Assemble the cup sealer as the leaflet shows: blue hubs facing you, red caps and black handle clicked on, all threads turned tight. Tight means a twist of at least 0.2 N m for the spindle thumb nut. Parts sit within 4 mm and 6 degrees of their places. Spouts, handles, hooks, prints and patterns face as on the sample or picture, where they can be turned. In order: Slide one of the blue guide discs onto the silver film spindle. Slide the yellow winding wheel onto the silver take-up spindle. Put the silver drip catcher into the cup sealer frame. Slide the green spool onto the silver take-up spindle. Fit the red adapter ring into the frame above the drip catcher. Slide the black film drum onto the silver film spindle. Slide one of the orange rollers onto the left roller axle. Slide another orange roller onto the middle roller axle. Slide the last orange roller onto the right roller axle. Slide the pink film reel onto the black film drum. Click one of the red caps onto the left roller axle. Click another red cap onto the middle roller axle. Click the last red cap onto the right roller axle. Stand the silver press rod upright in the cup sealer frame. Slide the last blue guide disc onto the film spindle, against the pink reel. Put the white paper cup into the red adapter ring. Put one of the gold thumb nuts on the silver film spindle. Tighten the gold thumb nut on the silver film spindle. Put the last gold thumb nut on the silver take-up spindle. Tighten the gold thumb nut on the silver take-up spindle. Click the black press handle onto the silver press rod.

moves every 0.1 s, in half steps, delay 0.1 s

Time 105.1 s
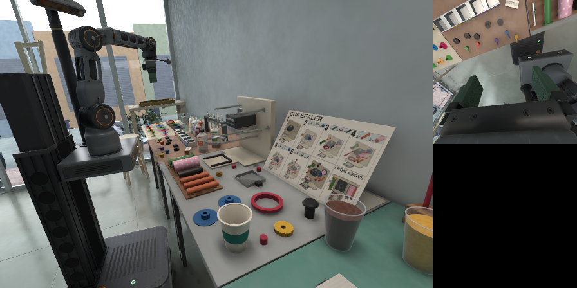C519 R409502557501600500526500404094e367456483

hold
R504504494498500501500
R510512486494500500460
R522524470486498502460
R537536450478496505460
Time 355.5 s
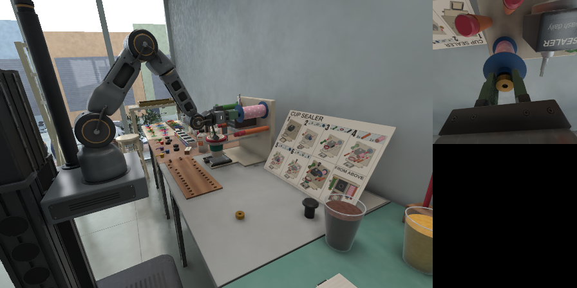C519 R519544488591499543458509590028e436472440

hold
hold
hold
hold
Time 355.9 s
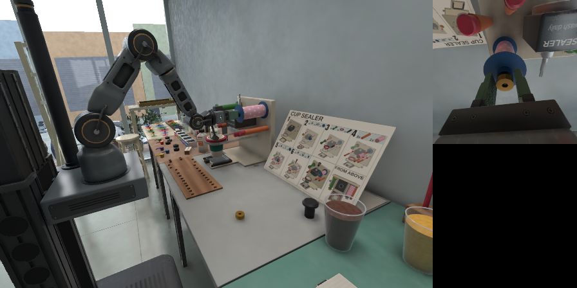C519 R519544487591500543458510590036e436472440

hold
R500500500459500481500
R500500500418500462500
R500500500406500456500
R500500500404500456500
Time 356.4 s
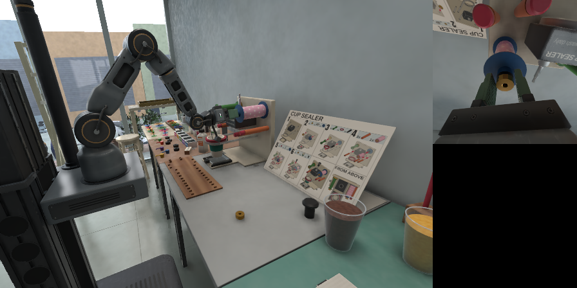C519 R519544487591499543464551578036e436472440

R500500500402500456500
R500500500402500456500
R500500500402500456500
R500500500401500454500
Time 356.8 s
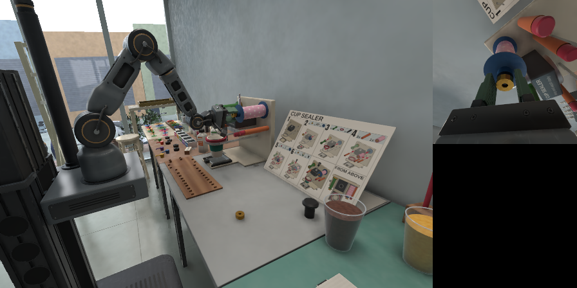C519 R519544487590500543491598520036e436472440

R500498500401500454500
R500500500402500456500
R500500500402500456500
R500500500401500454500
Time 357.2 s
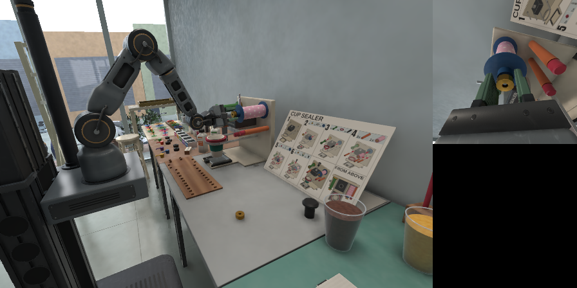C519 R519544487590500543524582449036e436472440

R500500500401500454500
R500500500402500456500
R500500500402500456500
R500500500401500454500
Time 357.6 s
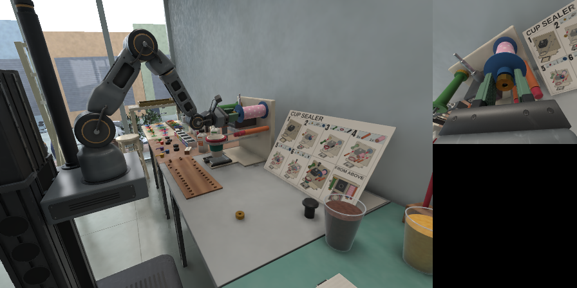C519 R519544488590500543542514411036e436472440

R500500500403500454500
R500500500402500456500
R500500500402502456500
R500500500401500454500
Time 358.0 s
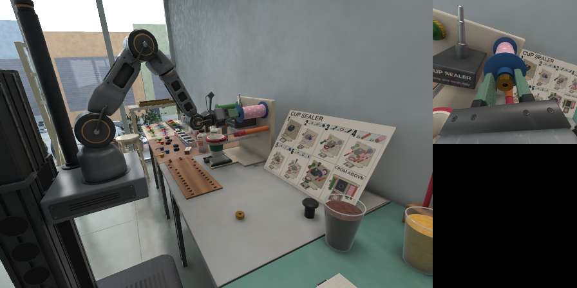C519 R519544487590500543533437430036e436472440

R500500500401500454500
R500500498401500454500
R500500500404500456500
R500500500402500456500
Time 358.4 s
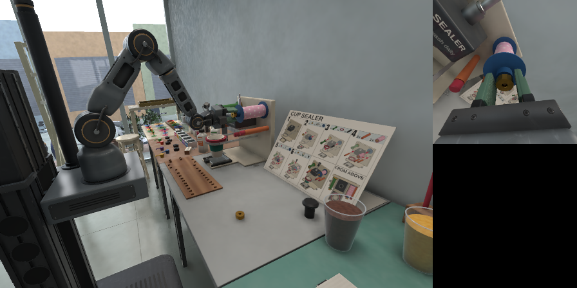C519 R519544487590499543507401485036e436472440

R500500500402500456500
R500500500403500454482
R500500500403500454500
R500500500408500459500
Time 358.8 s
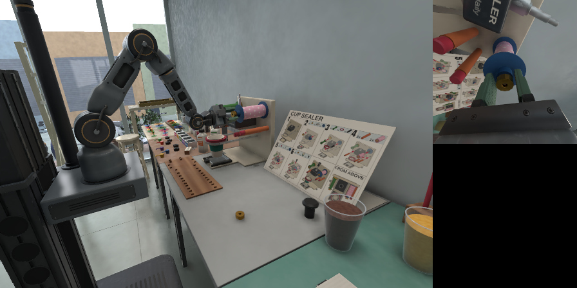C519 R519544487590499543470427561036e436472440

R500498500442500475500
R500500500481500490500
hold
R500500500508500503500
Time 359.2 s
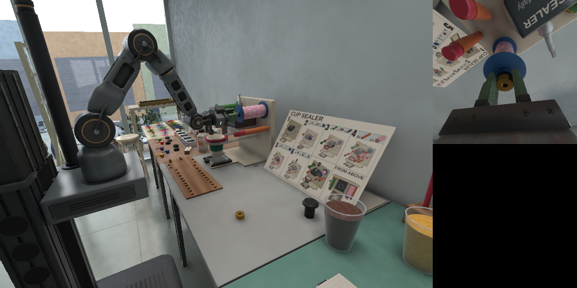C519 R519544487590500543461458582029e436472440

R500500500543500519500
R500500500579500536500
R500500500596500542500
R500500500598500544500
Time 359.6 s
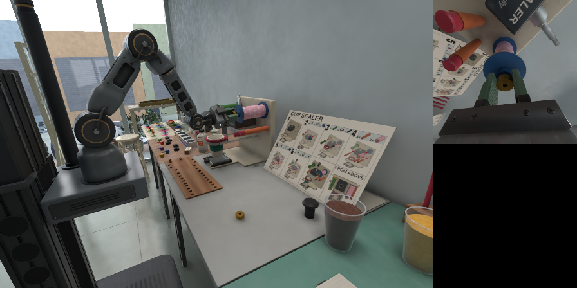C519 R519544488590500543473423557029e436472440

R500500500598500544500
R500500500599500546500
R500500500599500546500
R500500500599500546500
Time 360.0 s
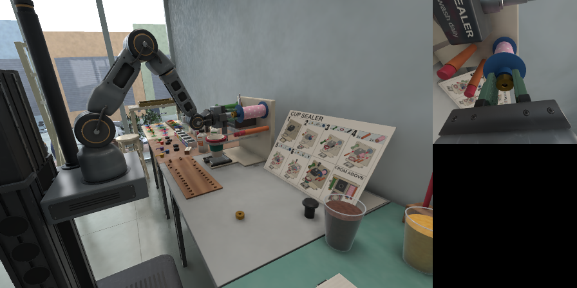C519 R519544488590499543505401488029e436472440

R500500500599500546500
R500500500599500546500
R500500500599500546500
R500500500599500546500
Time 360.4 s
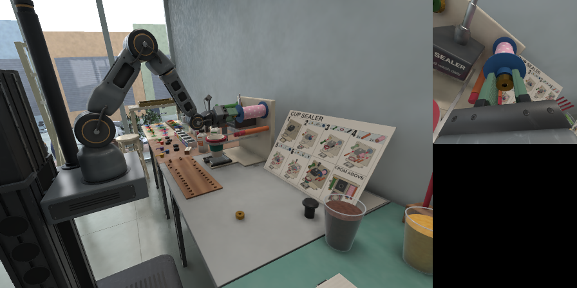C519 R519544488591499542534443426029e436472440

R500500500599500546500
R500500500598500544500
R500500500599500546500
R500500500599498546500
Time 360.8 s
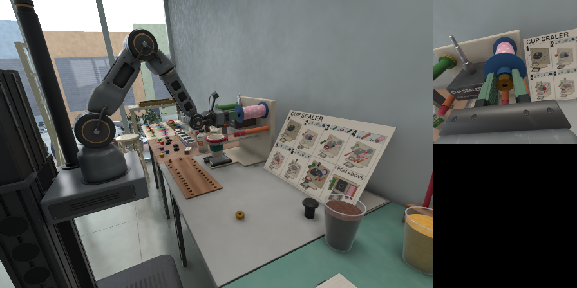C519 R519544488591500542541521411029e436472440

R498500500601500545500
R498500500600500543500
R498500500598500544500
R498500500598500544500
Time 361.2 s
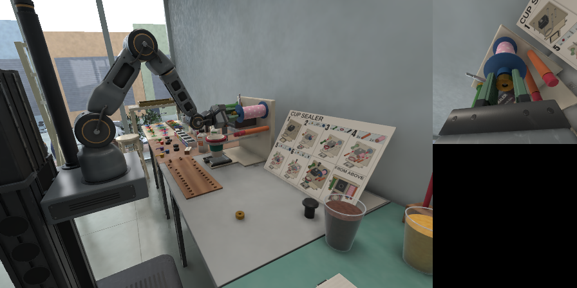C519 R519544487591500542521587455029e436472440

R498500500598500544500
R498500500598500544500
R498500500598500544500
R498500500601500545500
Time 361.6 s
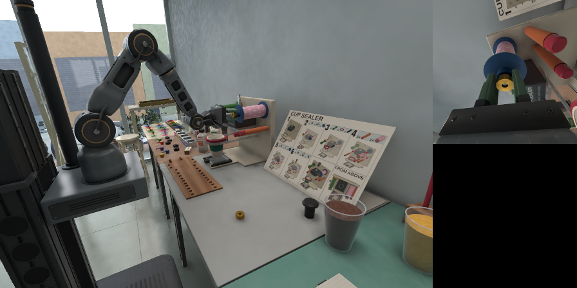C519 R519544487591500542492598517029e436472440

R498500500598500544500
R498500500592500541500
R498500500558500525500
R498500500521500509500
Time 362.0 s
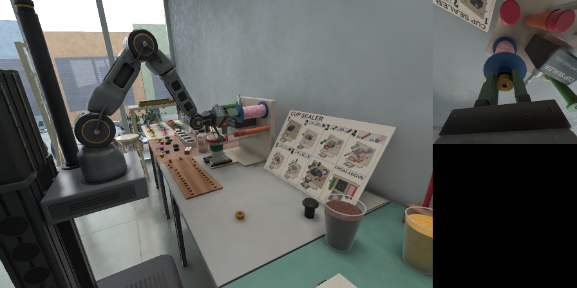C519 R519544488591500542463549579029e436472440

hold
hold
R498500500517500506500
R498500500530500514500
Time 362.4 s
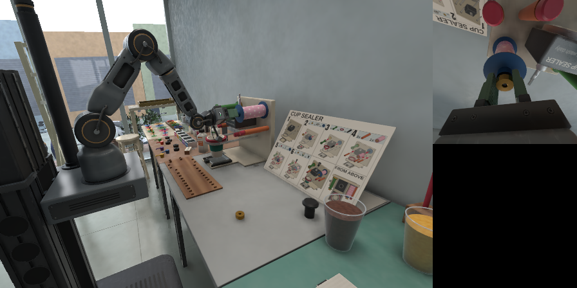C519 R519544488591500543462543582029e436472440

R498500500521500509500
hold
R498500500502500500500
hold
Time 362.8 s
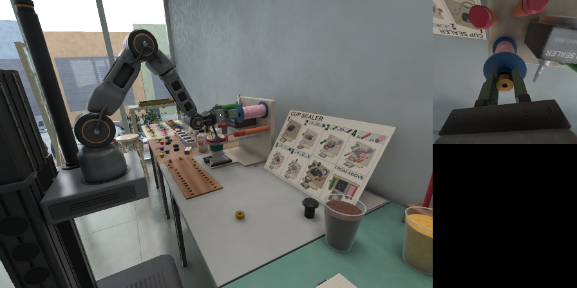C519 R519544488591500543459530586029e436472440

hold
R498500500517500508500
R498500500532500514500
R498500500523500509500
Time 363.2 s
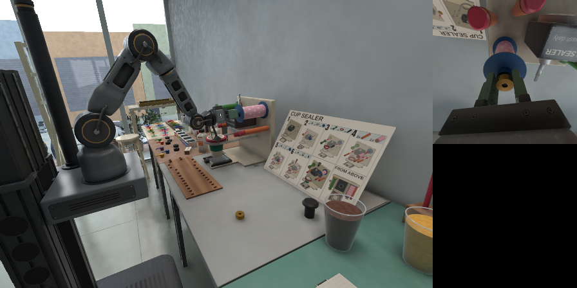C519 R519544488590500543458519589029e436472440

hold
hold
R498500498500500500510
R498500498500500500507
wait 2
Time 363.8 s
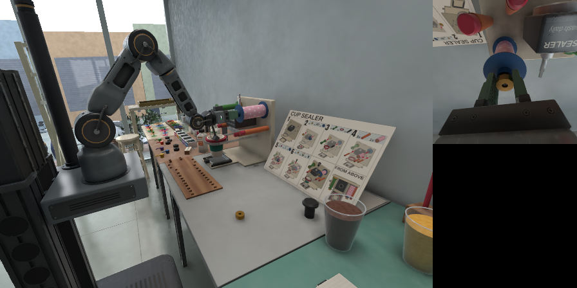C519 R519544488591499543458512590029e436472440

hold
R500498500
R500500500492500497500
R500500500459500481500
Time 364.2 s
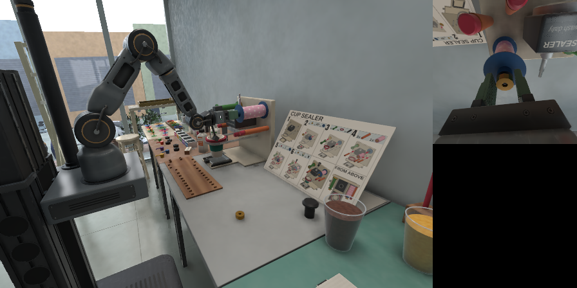C519 R519544487590500543458513590036e436472440

R500500500425500465500
R500500500410500459500
R500500500408500457500
R500500500406500458500
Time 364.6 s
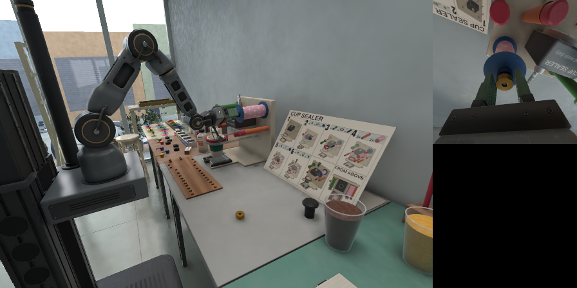C519 R519544487590499543469568567036e436472440

R502500500406500458500
R500498500408500457500
R500500500408500457500
R500500500406500458500
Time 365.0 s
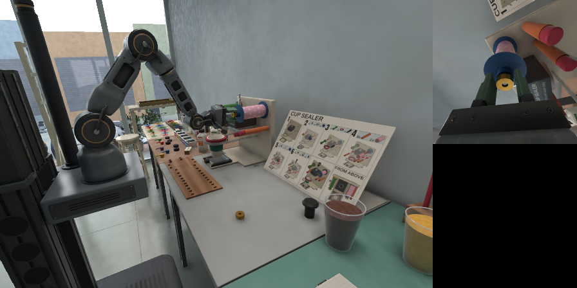C519 R519543487590499543499600504036e436472440

R500500500406500458500
R500500500406500458500
R500500500406500458500
R500500500406500456500
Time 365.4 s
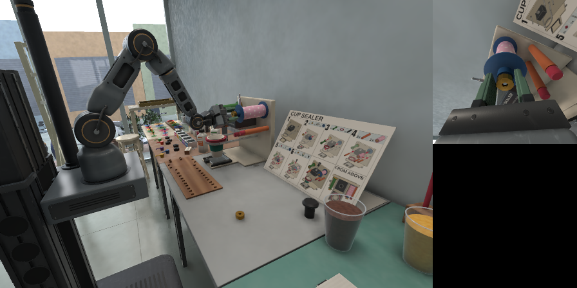C519 R519544488590500543529574439036e436472440

R500500500406500456483
R500500500406500458500
R500500500412500461500
R500500500446500475500
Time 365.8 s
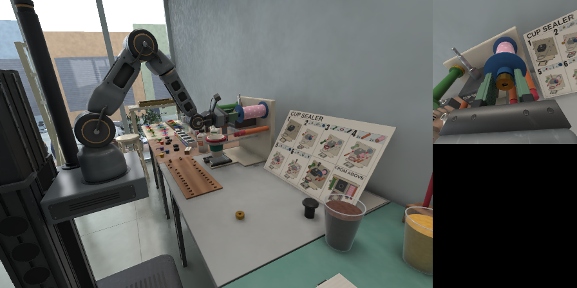C519 R519544488590500543543505410032e436472439

hold
hold
R500500500506500503500
R500500500539500519500
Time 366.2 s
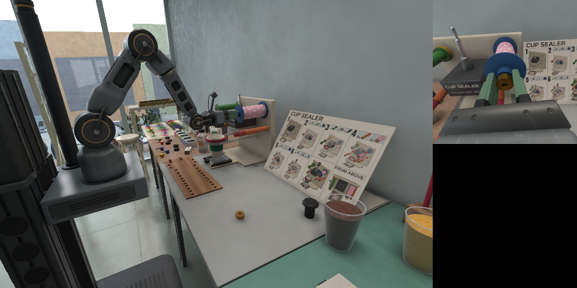C519 R519544487590500543543487410029e436472440

R500500500575500535500
R500500500592500543500
R500500500588500539500
R500500500556500525500
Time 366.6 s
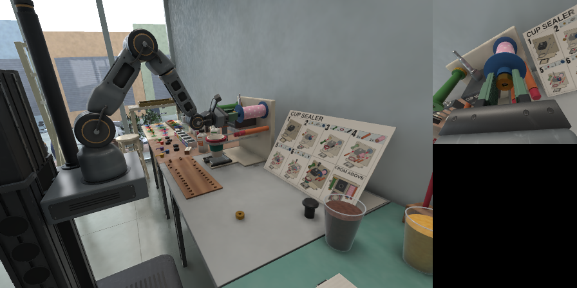C519 R519544487590500543538546420029e436472440

hold
hold
hold
R500500500519500510500
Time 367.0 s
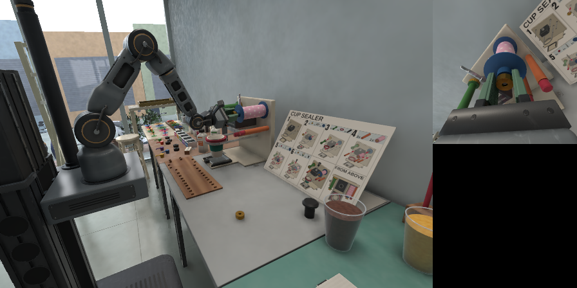C519 R519544488590500543534560428028e436472440

R500500500534500516500
R500498500528500513500
hold
hold
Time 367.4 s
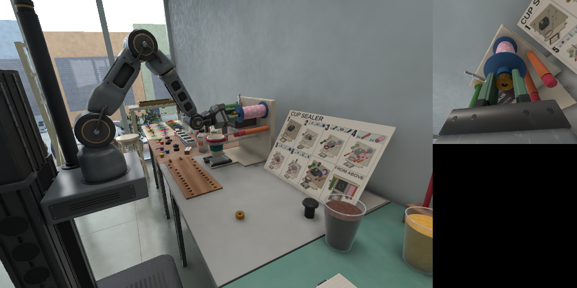C519 R519544488590500543529573438029e436472440

R500500500
hold
R500500500513500504500
R500500500528500513500
R500500500530500514500
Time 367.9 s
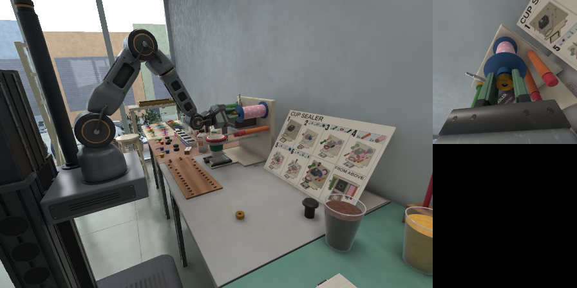C519 R519544487590499543527577443029e436472440

R500500500517500508500
hold
hold
R500500500519500510500
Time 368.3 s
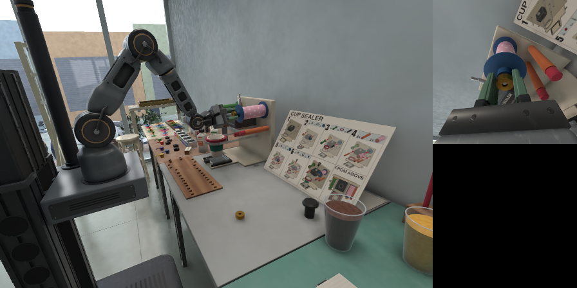C519 R519544487591500543523584451029e436472440

R500500500534500516500
R500500500526500511500
hold
hold
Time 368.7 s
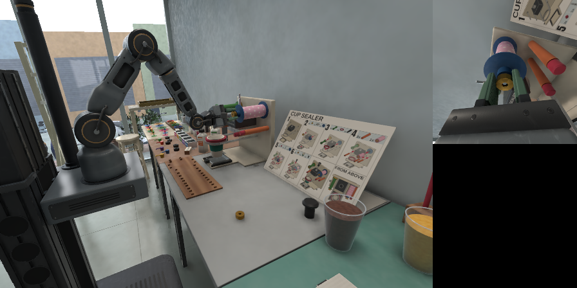C519 R519544488591500542517592466028e436472440

R500500500517500508500
R500500500532500516500
R500500500526500513500
R500498498513500504500
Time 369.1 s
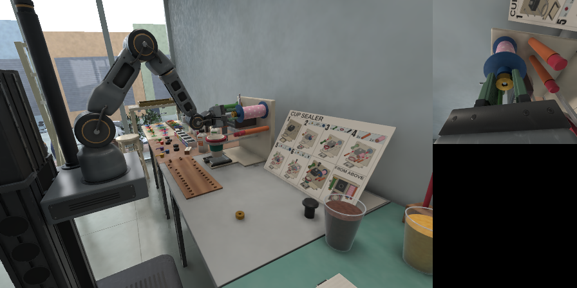C519 R519544488591500543510597478029e436472440

hold
hold
R500500500519500510500
R500500500534500516500
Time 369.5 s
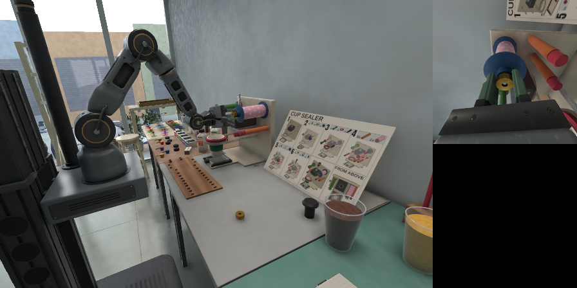C519 R519544488590500543509598482029e436472440

R500500500528500511500
R500500500511500505500
hold
hold
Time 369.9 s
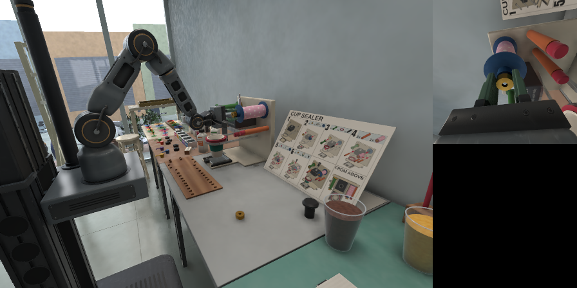C519 R519544488590499543502600496029e436472440

R500500500519500510500
R500500500534500516500
R500500500526500511500
hold
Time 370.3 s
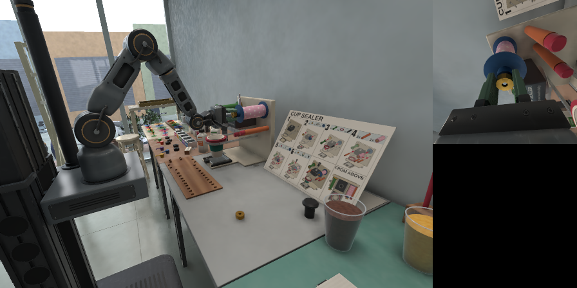C519 R519544488591499543495599512029e436472440

hold
R500500500517500508500
R500500500532500516500
R500500500526500513500
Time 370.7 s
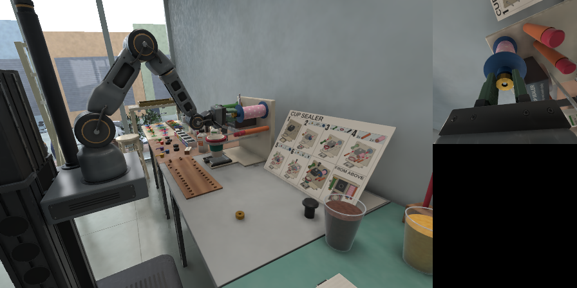C519 R519544488591500543490597523029e436472440

hold
hold
R500500500504500501510
hold
hold
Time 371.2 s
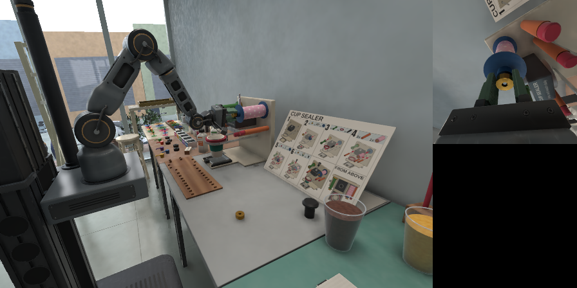C519 R519544488590500543488596527029e436472440

hold
hold
hold
R491500493
R478500489
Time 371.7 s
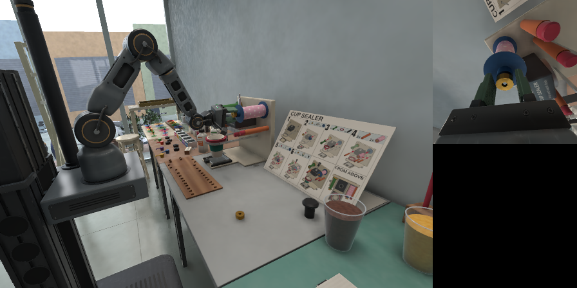C519 R519544487591500543487595528039e436472439

R467502482
R464508474497500504503
R481530460492502515500
R501550445489504526500
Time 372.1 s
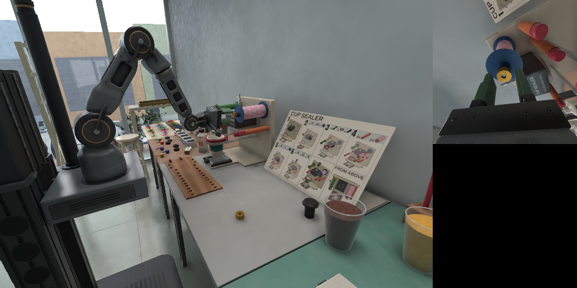C519 R512545483590503542484595526039e433469437

R514562440486506530500
R520564439484506532500
R520564437484506534500
R520564435484508534500
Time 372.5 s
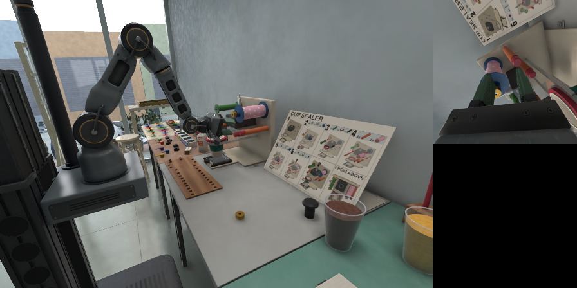C519 R515559469589528537464592517042e437469432

R518560435484508532500
R516558433484508532500
R511558430484510532500
R509556430484510532500
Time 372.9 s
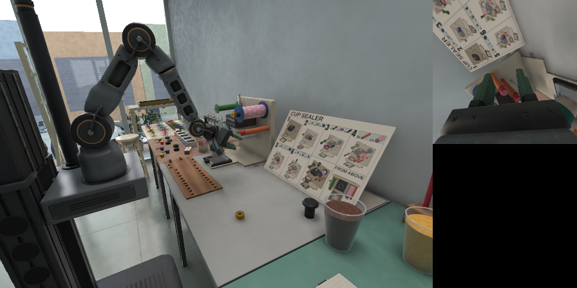C519 R519572454580553527443582509042e442471427

R507552429484508532500
R507550429486508532500
R505548427486508534500
R502546425486508534500
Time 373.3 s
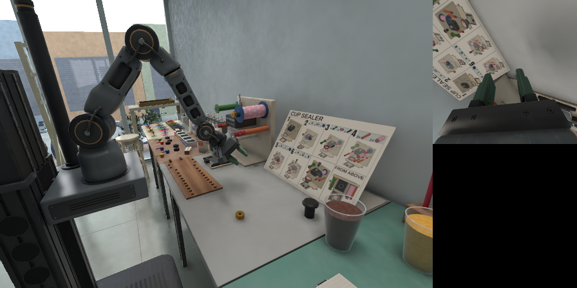C519 R521584438566574514425566504042e447474421

R498542424486508534500
R498536420488506536500
R493530418490506536500
R489526415492504535500
